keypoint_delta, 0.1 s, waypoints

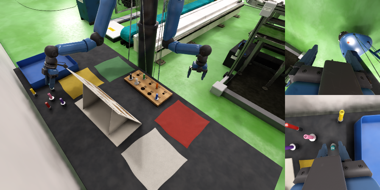R -591 724 716, -28 89 -35, -78 0 62, 38. L 426 754 863, 0 100 0, -98 0 20, 94. Base. Camera 786, 2 75 66, 100 -3 0

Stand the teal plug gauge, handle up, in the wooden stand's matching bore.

R500512500500501500500501499 L500500500 B500500500
